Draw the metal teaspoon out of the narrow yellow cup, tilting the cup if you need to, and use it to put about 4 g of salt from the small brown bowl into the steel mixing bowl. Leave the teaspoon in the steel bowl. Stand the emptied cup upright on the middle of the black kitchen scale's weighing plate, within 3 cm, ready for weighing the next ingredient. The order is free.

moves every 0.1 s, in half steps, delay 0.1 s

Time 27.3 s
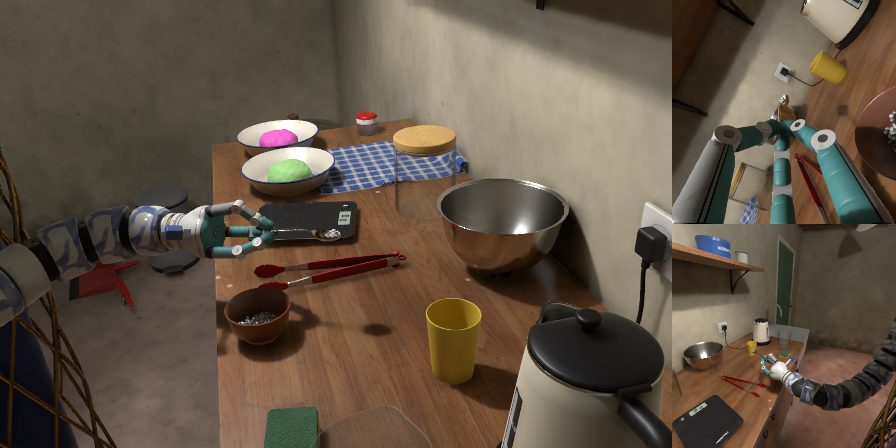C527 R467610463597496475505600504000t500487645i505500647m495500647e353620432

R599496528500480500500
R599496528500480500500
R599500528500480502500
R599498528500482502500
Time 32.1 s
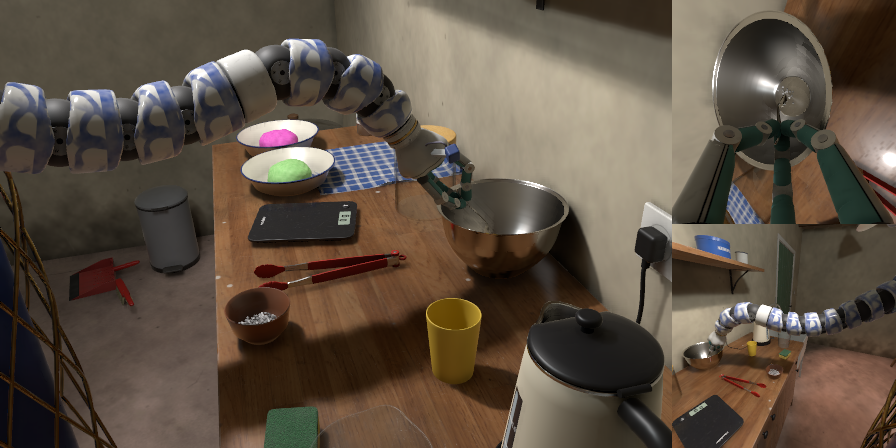C527 R545612484555583507417555497000t500487645i505500647m495500647e446552454

R512508500499500516500
R506514499500500512500
R502510500500500508500e536438497
R498512498
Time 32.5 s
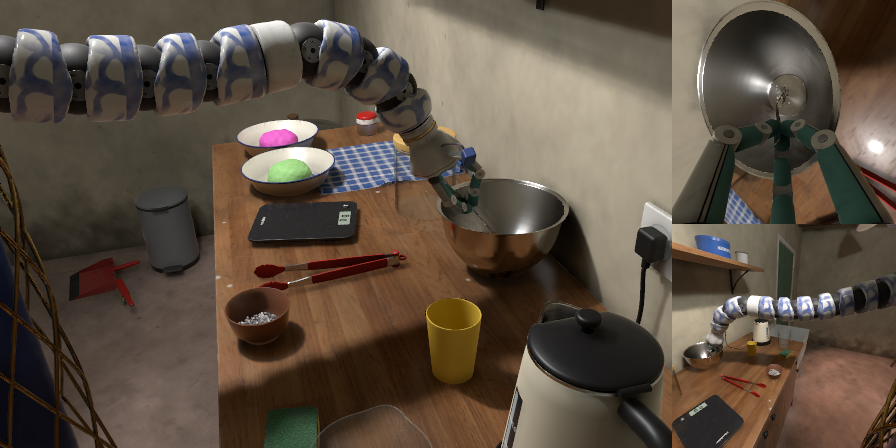C527 R548614485548588506412548496000t500487645i505500647m495500647e453542455

hold
hold
hold
R496498501
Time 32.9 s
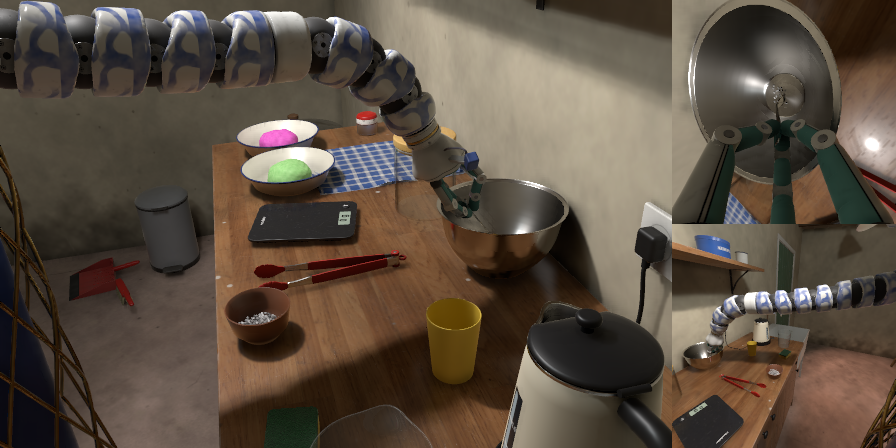C527 R548616484546589505411546496000t500487645i505500647m495500647e456537455

hold
Rt500506497i488495493m512495493
R498496500t500501500i498499499m502499499
Rt500498500i501501500m499501500
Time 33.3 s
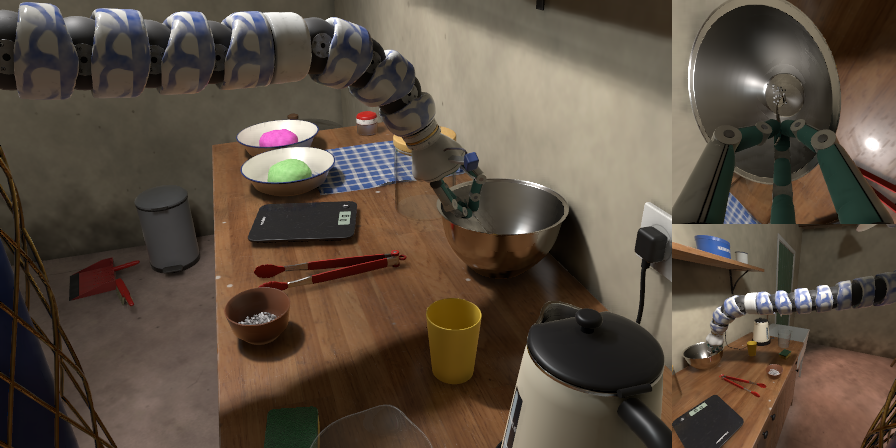C527 R547616484546589506411546496000t500487645i506500647m494500647e456537455

Rt500496500i503502500m497502500
Rt500492499i509506499m491506499
Rt500490500i510507499m490507499
Rt500495501m492506500
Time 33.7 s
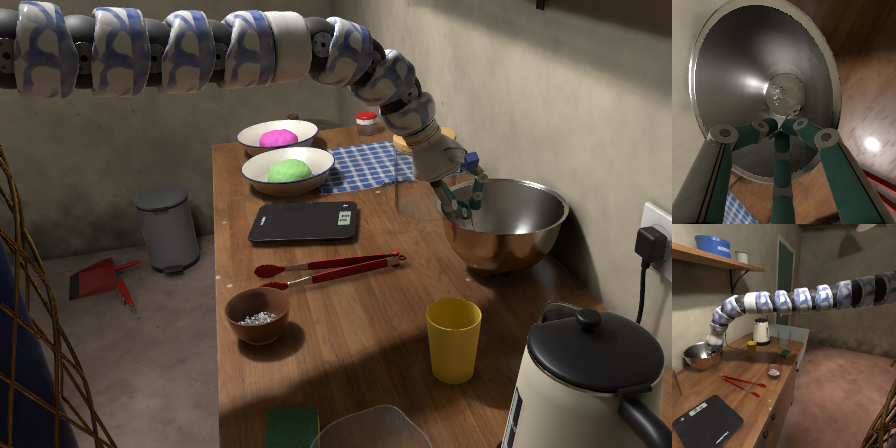C527 R548616484546589506411546496012t500481645i511504647m489504647e456537455

Rt500501501i504504500m496504500
R496492501t500505501
R496480501
R494464499i500501500
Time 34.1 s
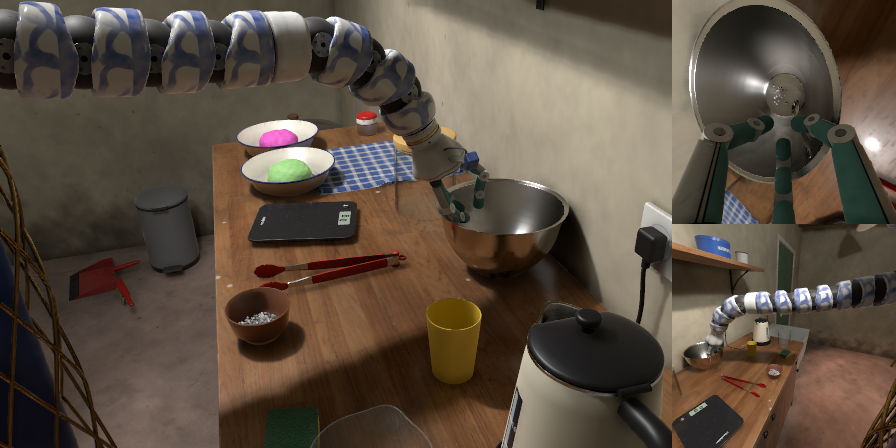C527 R547615484546589506411546496022t500480646i516509647m484509647e455538455

R489446498
R487434498
R492430500
R494446499
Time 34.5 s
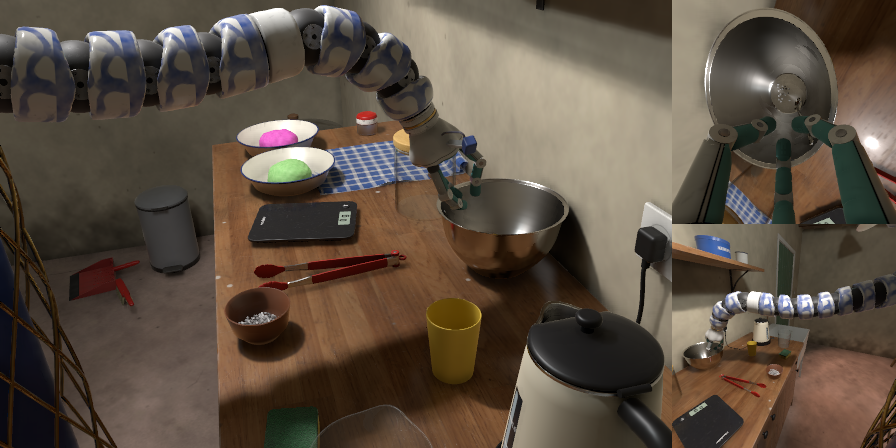C527 R546608484546589506411546496021t500481647i516509647m484509647e453540454

R496468499
hold
hold
hold
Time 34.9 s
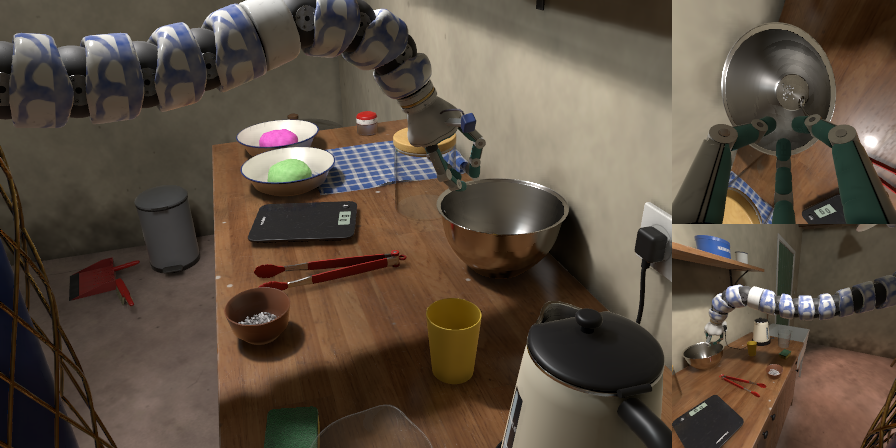C527 R546601484546589506411546496021t500481647i516509647m484509647e452539454

R494498491502504500500t500490500i508505500m492505500
R492494479504508501500t500478500i519511500m482511500
R486492458507516505500t500473500i528516500m472516500
R482488438511524506500t500473500i525515500m475515500
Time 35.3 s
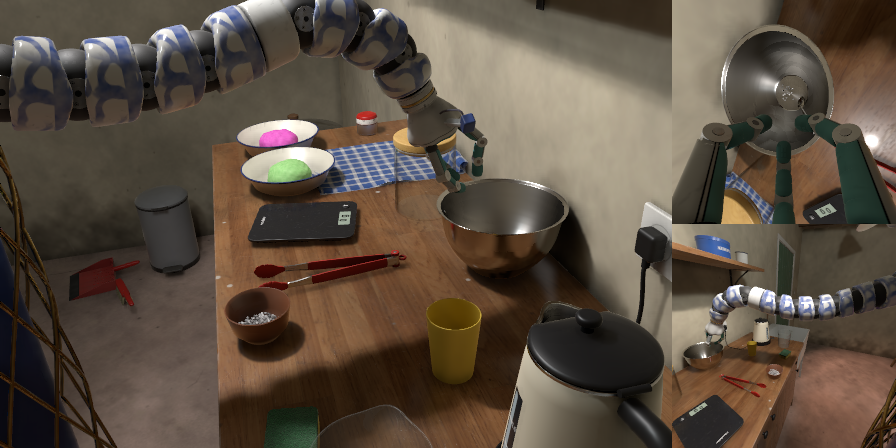C527 R546601483546589506411546498038t500472647i523513647m477513647e452540453

R478484419514532510500
R478484404516538509500
R474490397516542511500
R472496395516542511500
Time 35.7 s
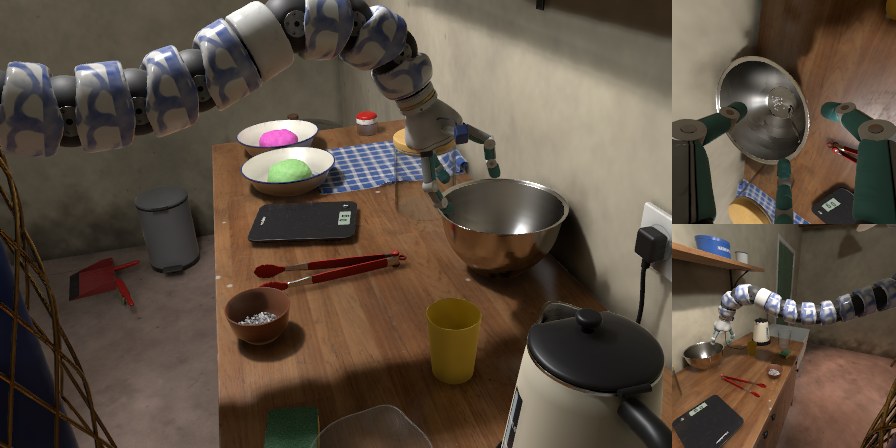C527 R542598468542591505411540520093t500446647i547527647m453527647e450546442

R474498397516542511500
R472504397514542512500
R472506397514544512500
R472508397514544512500
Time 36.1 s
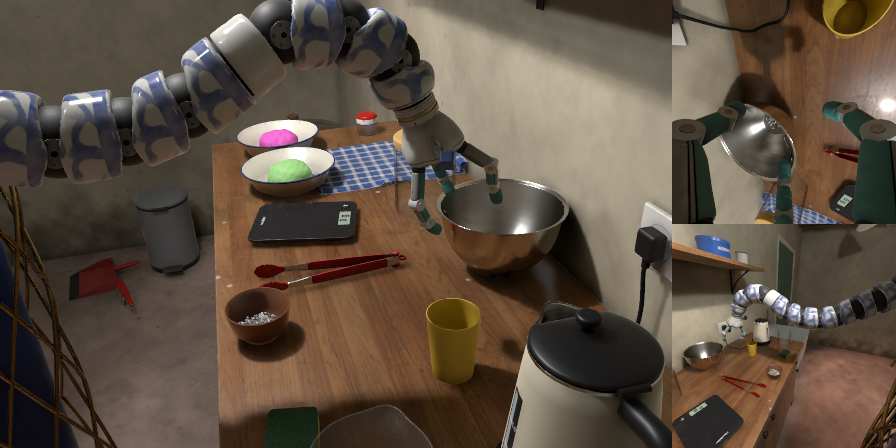C527 R538599450537593504417532546094t500445647i548528647m453528647e449550430

R475510401514542512500
R478514404514540512500
R477526413512536510500
R479538421510532508500
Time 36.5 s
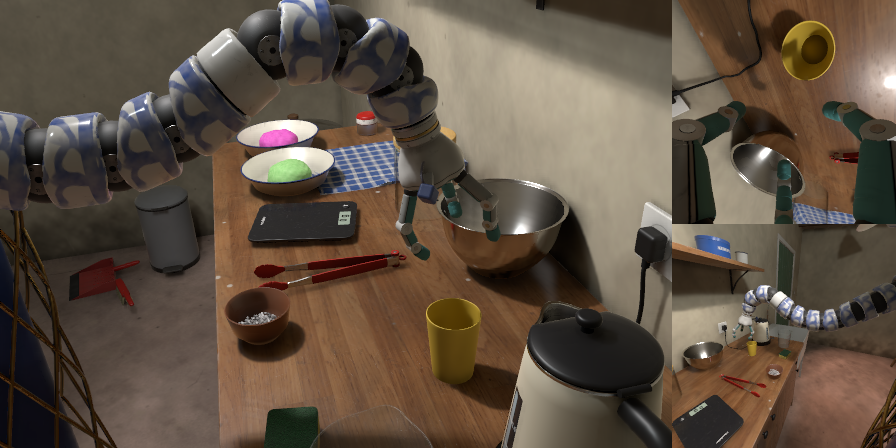C527 R534601432532595503430521568094t500445647i548528647m453528647e449553419

R481546434507526507500
R484546448505522507500
R489536463505516505500
R492524477503512504500
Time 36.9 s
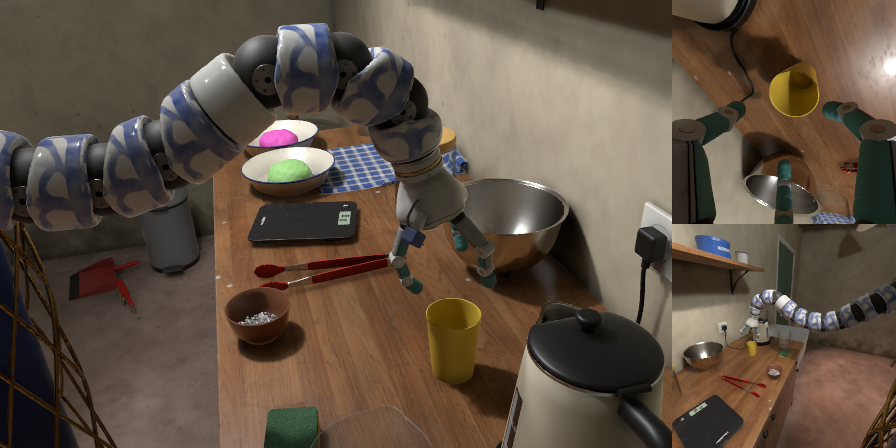C527 R532608422529596503440516578094t500445647i548528647m453528647e448557413

R496512489
R497504494
hold
R498498500
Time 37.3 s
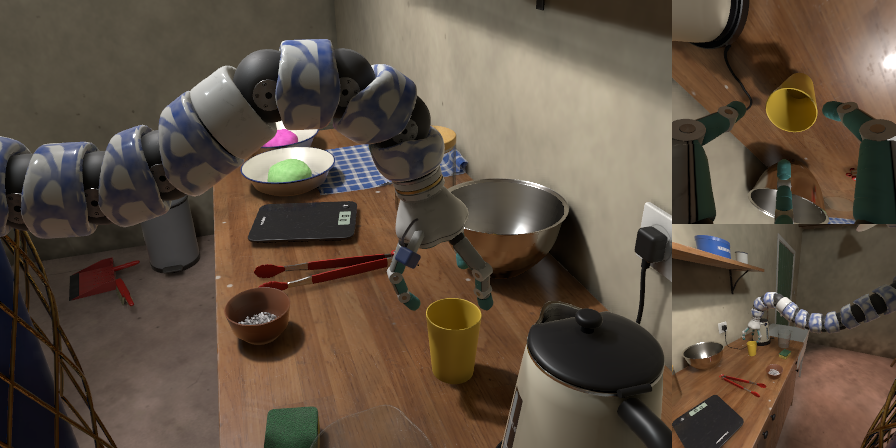C527 R531611418527596503444514581094t500445647i548528647m453528647e448559411

hold
R498500502
R498508502
R498520500
R498536500
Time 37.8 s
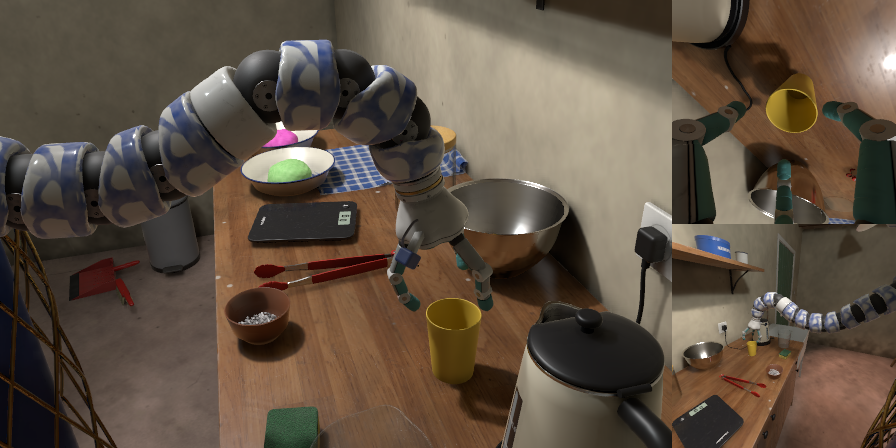C527 R531612419527596503444514581094t500445647i548528647m453528647e448559411

R498550500
R498556502
R498556502
R498548500
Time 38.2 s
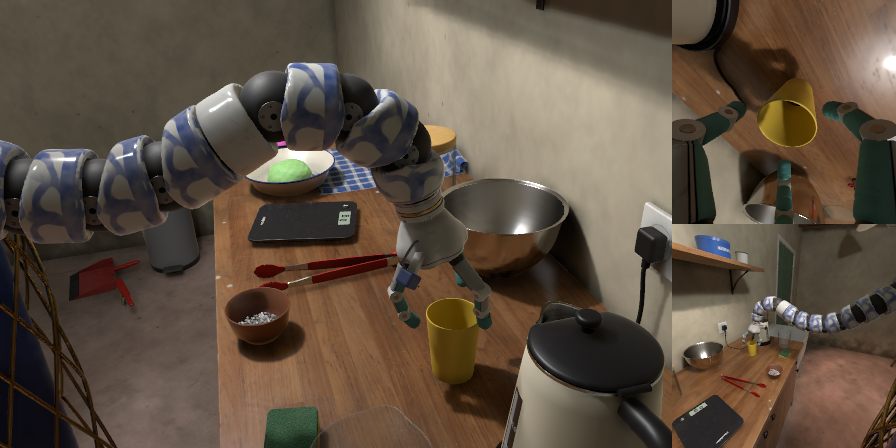C527 R531621419527596503444514581094t500445647i548528647m453528647e447564411

R498538500
R498522500
hold
hold
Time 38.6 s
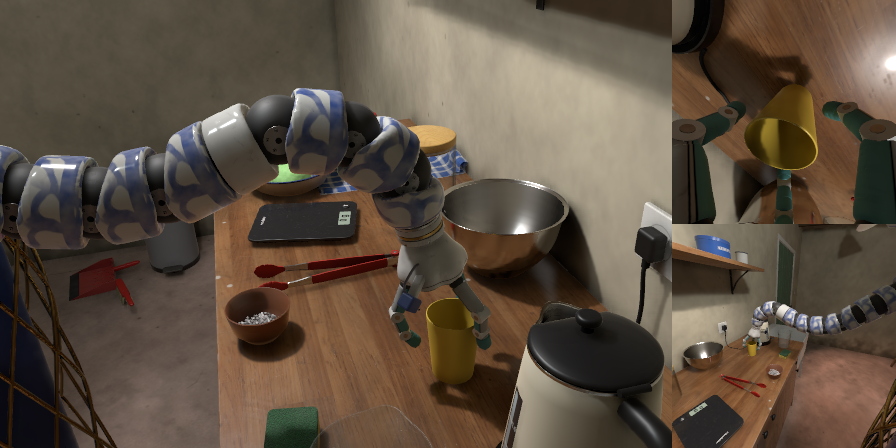C527 R531627418527596503444514581094t500445647i548528647m453528647e446566410

hold
Rt500505500i496497500m504497500
hold
Ri496497500m504498500
Rt500504500i496498500m504498500
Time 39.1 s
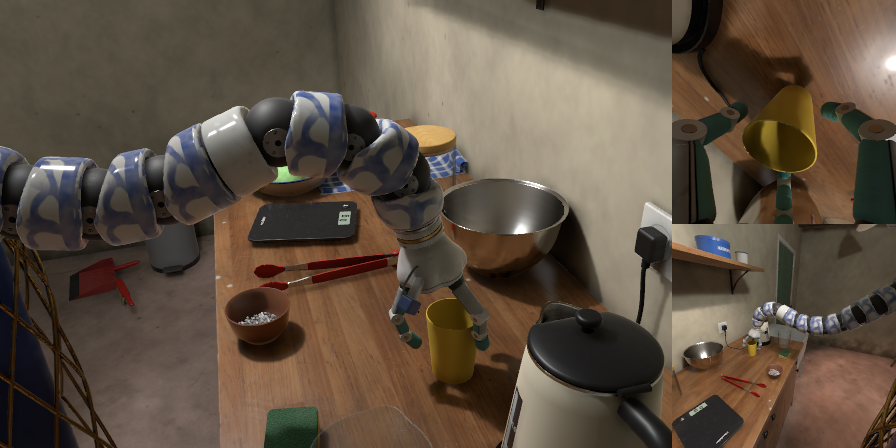C527 R531627418527596503444514581086t500449647i545526647m455525647e446566410

Rt500504500i496498500m504498500
Rt500504500i496498500m504498500
Rt500505500i496498500m504498500
Rt500505500i496497500m504498500
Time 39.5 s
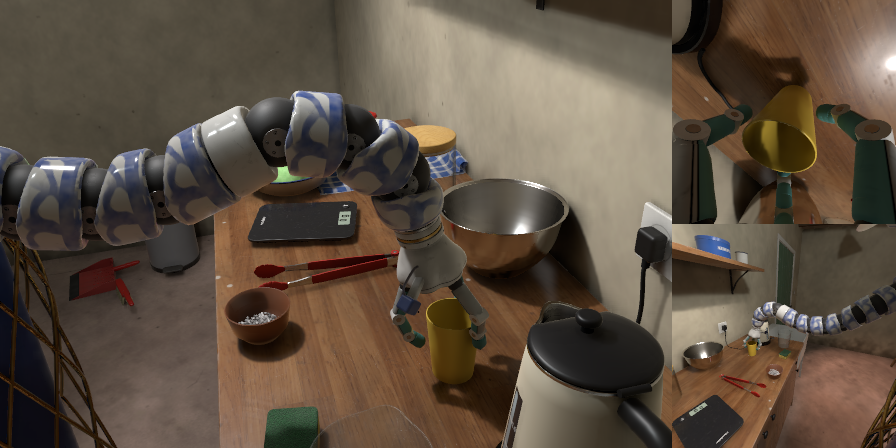C527 R531627418527596503444514581077t500454647i541523647m460523647e446566410

Rt500505500i496497500m504497500
Rt500505500i496497500m504497500
Rt500505500i495498500m504497500
Rt500501500i499500500m501500500
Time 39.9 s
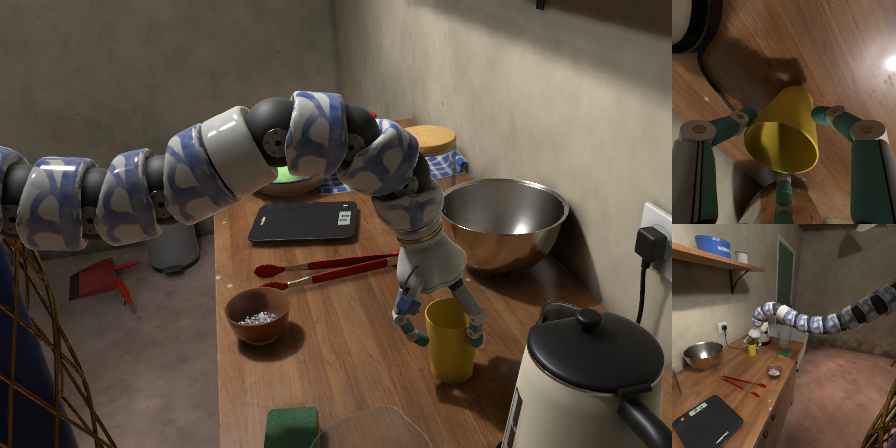C527 R531627418527596503444514581067t500459647i537521647m463521647e446566410

Rt500504499i495497499m506497499
Rt500506498i493495498m508495498
hold
Ri492496498m508495498
Rt500506499
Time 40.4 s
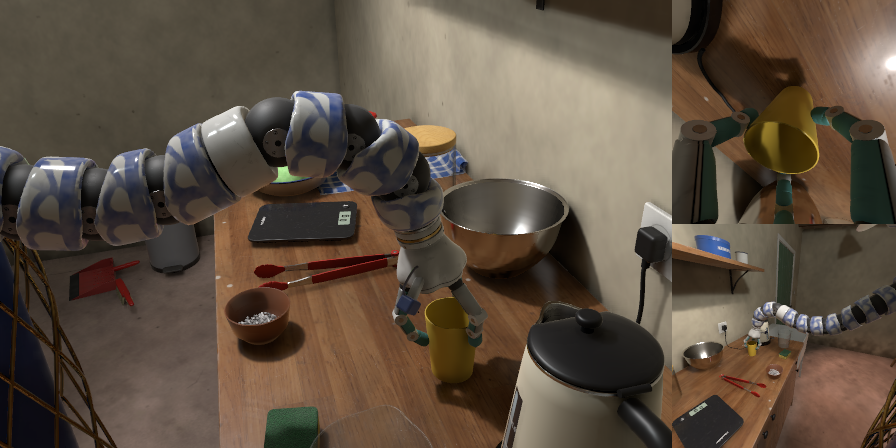C527 R531627418527596503444514581066t500460646i536520646m464521646e446566410

R498492502
R497482505
R494468511500498500500
R489456518500496500500
R484450534500494498500
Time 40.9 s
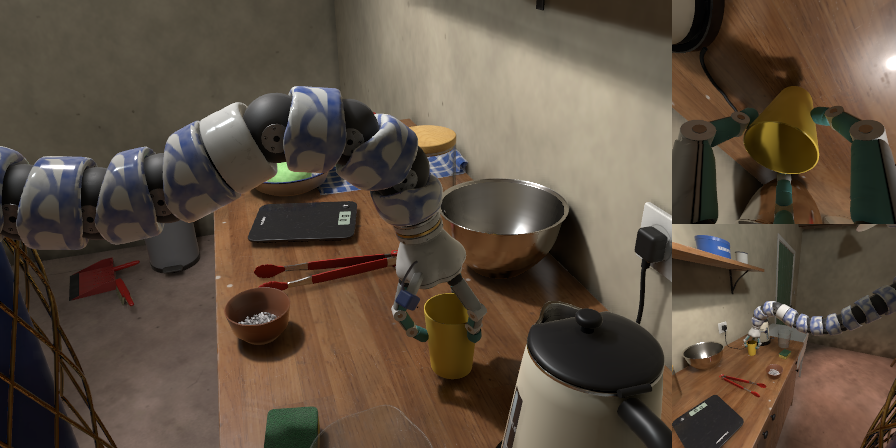C527 R530624419527596503443514581065t500460646i535520646m464521646e446565411

R475450550500492500500
R462460570500490500500
R455470586500486500500
R450478599500484500500
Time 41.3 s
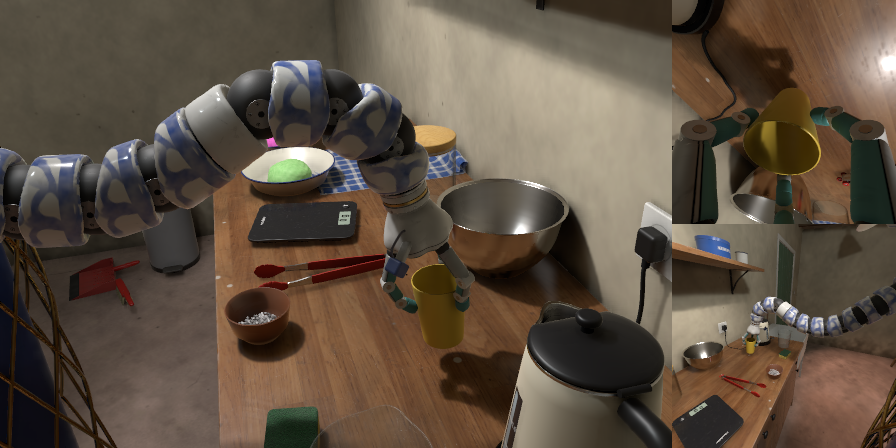C527 R526616428528596504439514578065t500460646i535520646m464521646e442565418

R446484604500482502500
R447490608500482502500e466510557
R448492610500482500500e466510559
R444496610500482500500
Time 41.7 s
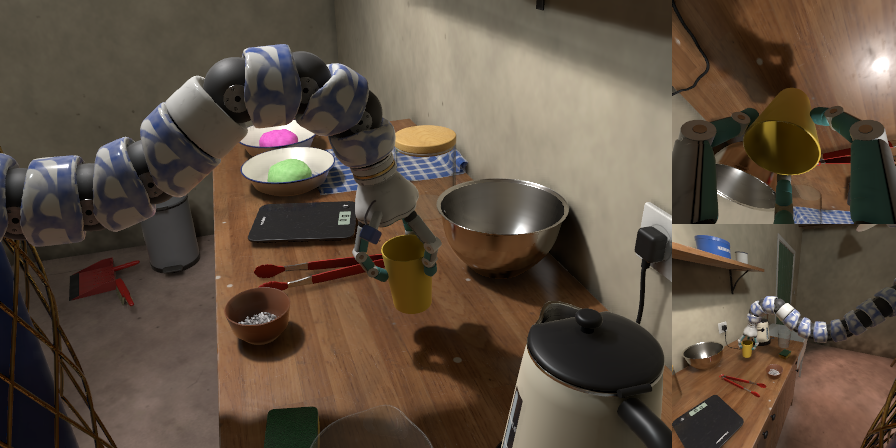C527 R516614446527596507431514571065t500460646i535520646m464521646e435567429

R440500613500482502500
R440500613500482502500
R442498613500482500500
R444496610500482500500
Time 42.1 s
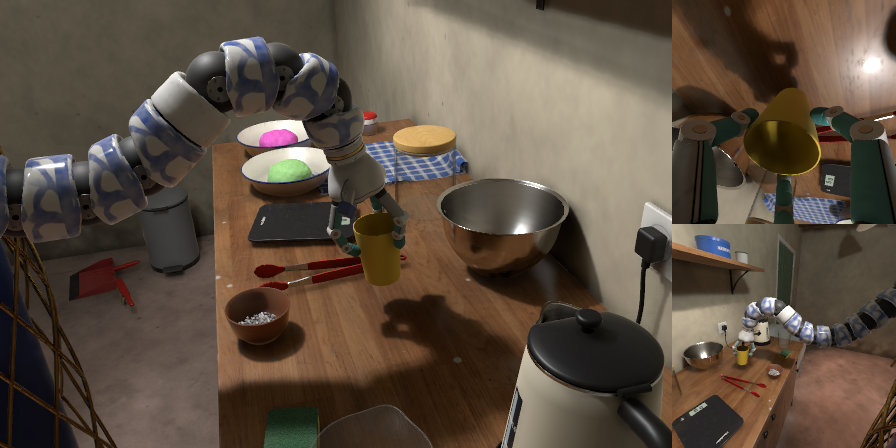C527 R507614463526596510425514564065t500460646i535520646m464521646e430568437

R444496610500482500500
R444496612500482500500
R442494613500482500500
R442494613500482500500
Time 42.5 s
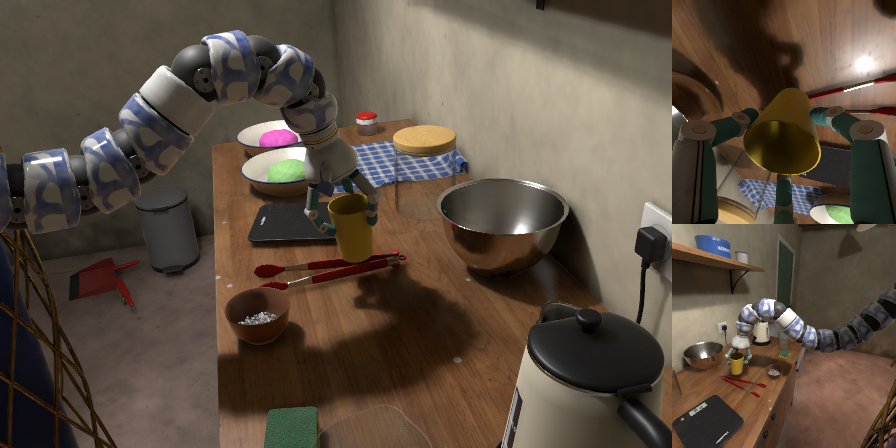C527 R496613485524596513417514555065t500460646i535520646m464521646e422569452

R442494613500482500500
R442496613500482500500
R444496610500482500500
R444500604502482500500
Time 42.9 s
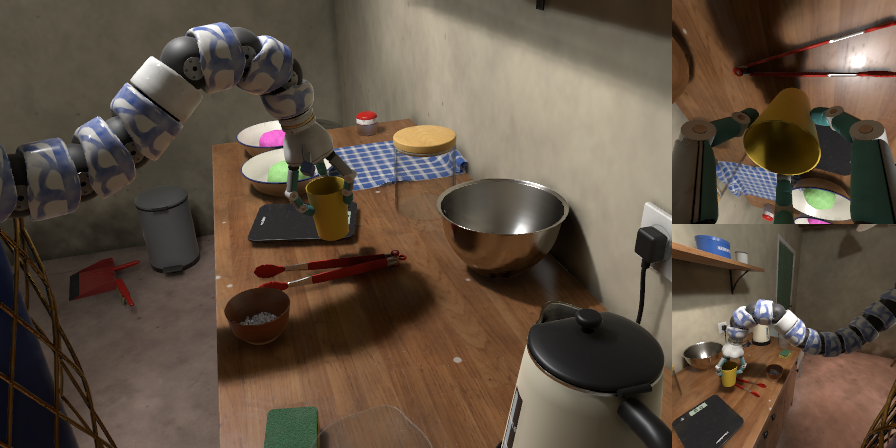C527 R486613504523596515412514545065t500460646i535520646m464521646e416567464

R448502599502484500500
R449508597502484500500
R449510595500484500500
R453512586500486500500
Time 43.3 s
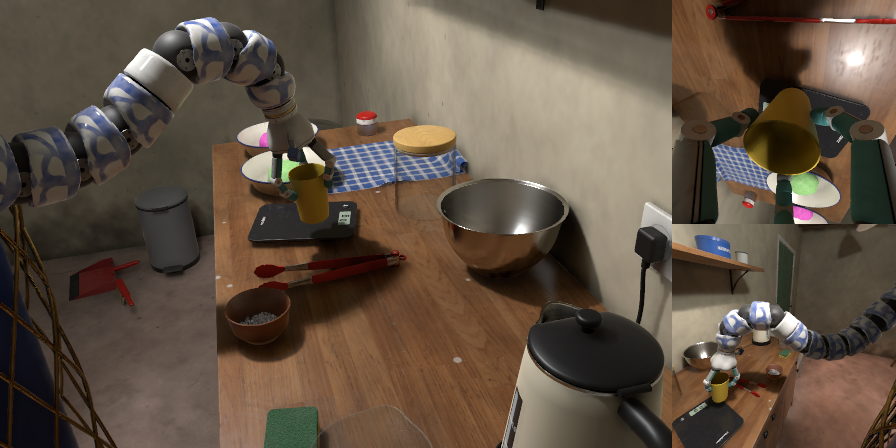C527 R478613520522596518408514538065t500460646i535520646m464521646e412566471

R457508575500488500500
R470504557500492500500
R481500538502494500500
R491500518
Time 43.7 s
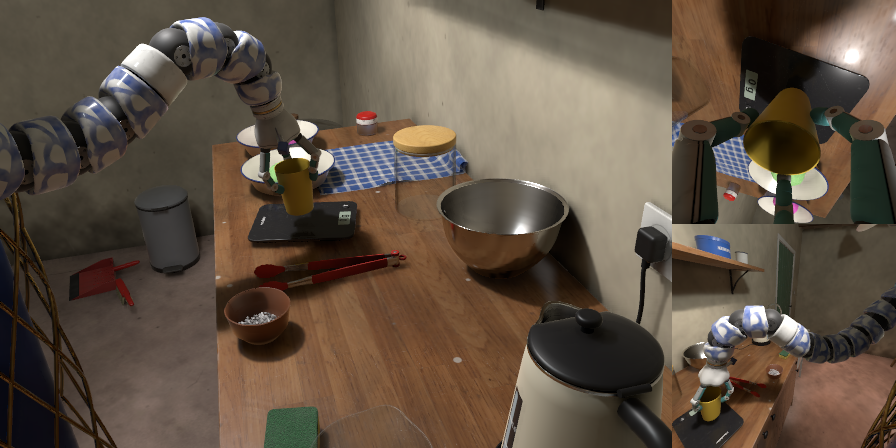C527 R470615534520596519406514530065t500460646i535520646m464521646e407565480

R495498507
hold
hold
hold
hold
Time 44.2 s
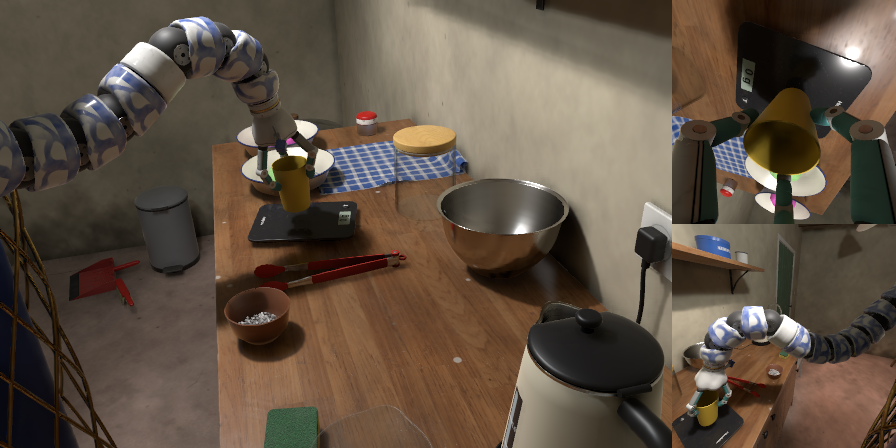C527 R469615536520596520405513529065t500460646i535520646m464521646e407565481

hold
R500500498
R499500496
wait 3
R500508500
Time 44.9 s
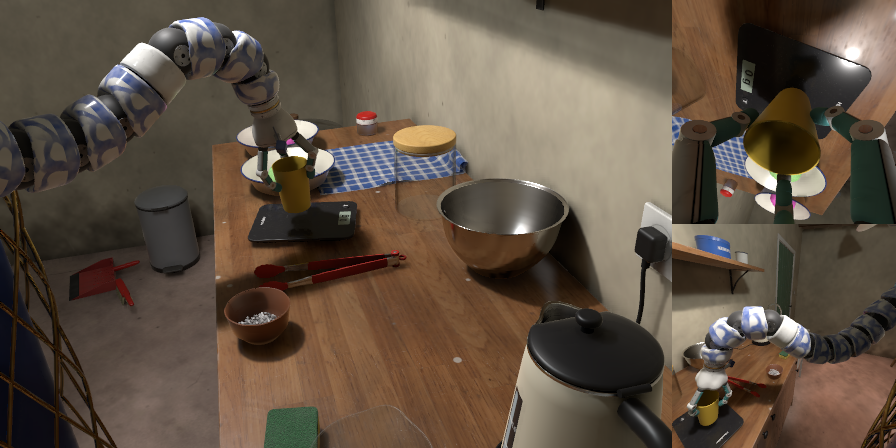C527 R469615536520596520405513529065t500460646i535520646m464521646e407565480

R500520498
R500532498
R497536496
R498530498
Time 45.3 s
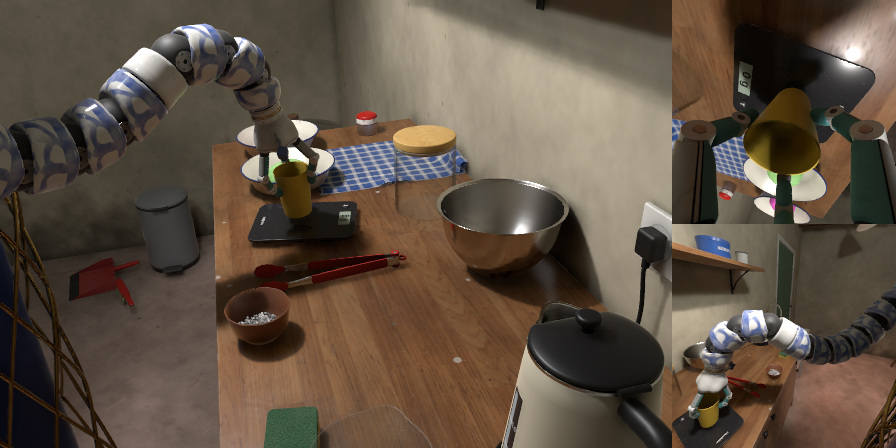C527 R469620535519596520405513529065t500460646i535520646m464521646e407567480

R498520498
R500508500500500498500
hold
hold
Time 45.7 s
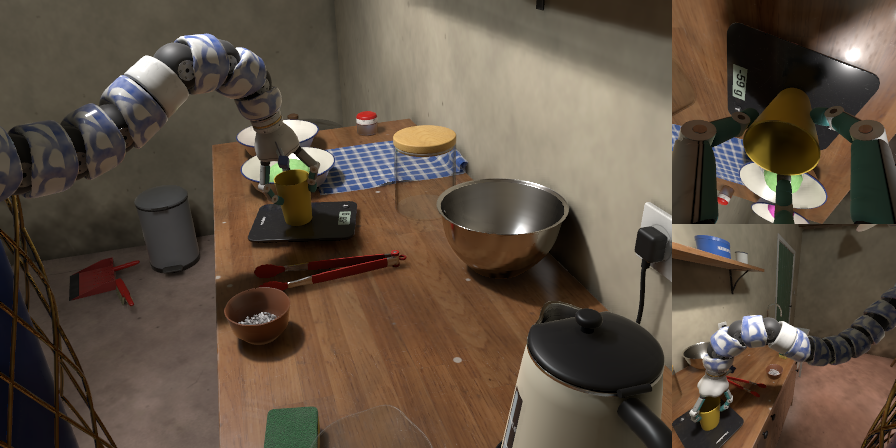C527 R469623535520596519405514529065t500460646i535520646m464520646e406568479

hold
Rt500503500i496499500m504497500
Rt500500501i499500500m501500500
Rt500498500i502501500m498501500
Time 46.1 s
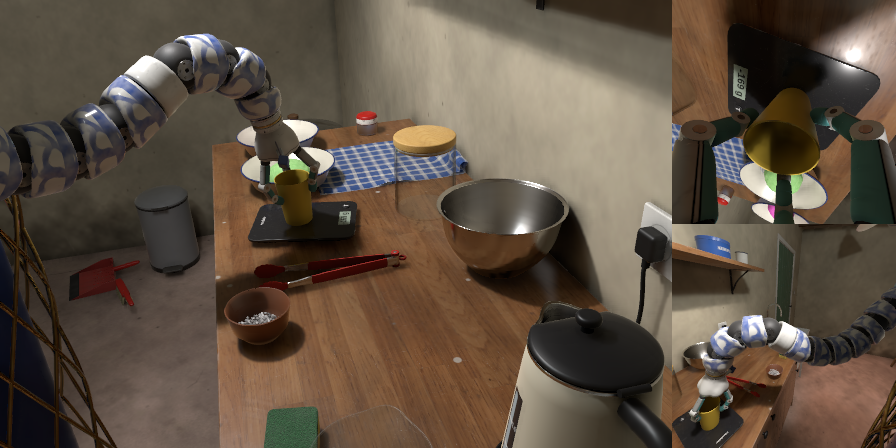C527 R469623535520596519405514529066t500460647i535520646m464520647e406569479

Rt500496500i504502500m497502500
Rt500489499i509505500m491505500
Rt500480500i517510500m483510500
Rm486508500
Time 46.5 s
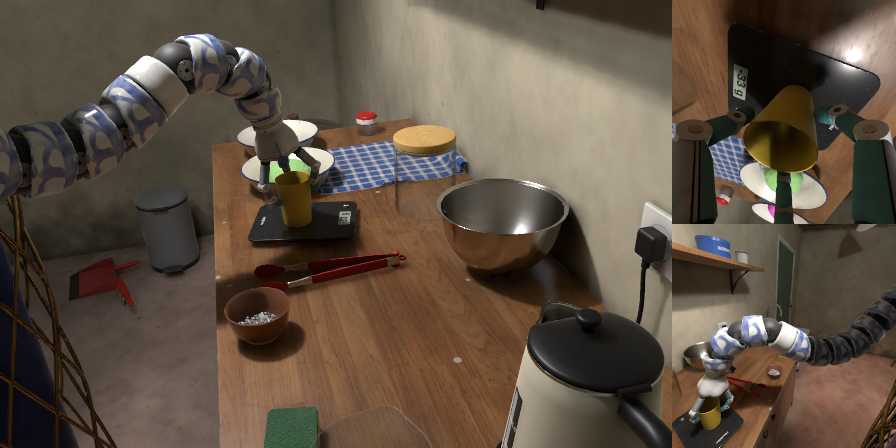C527 R469623535520596519405514529086t500449647i544525647m455526647e406569479

Rt500490500i509506500
hold
hold
hold
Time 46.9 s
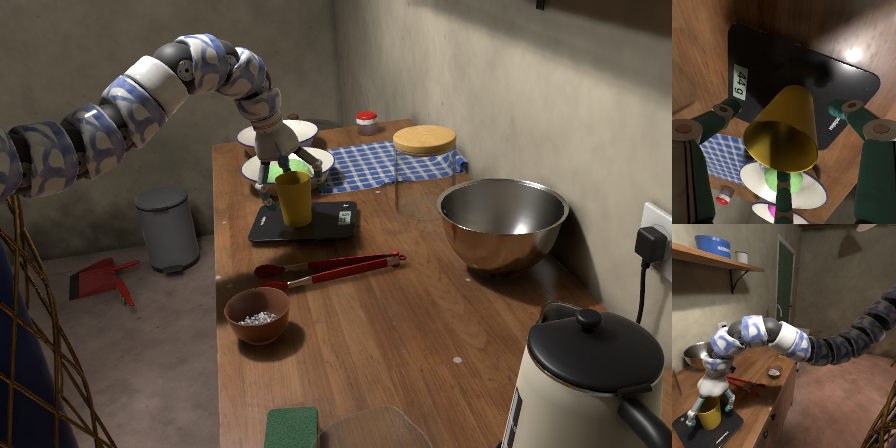C527 R469623535520596519405514529106t500439647i553531647m447530647e406569479

hold
R498496498
R498492498
R498476500
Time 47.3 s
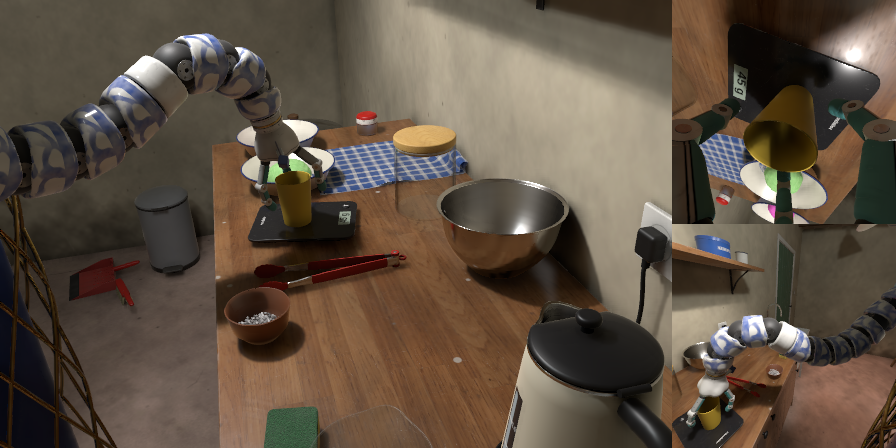C527 R469622535520596519405514529106t500439647i553531647m447530647e406568479

R498456500
R498438500
R500428500502500498500
R503418504505500495500
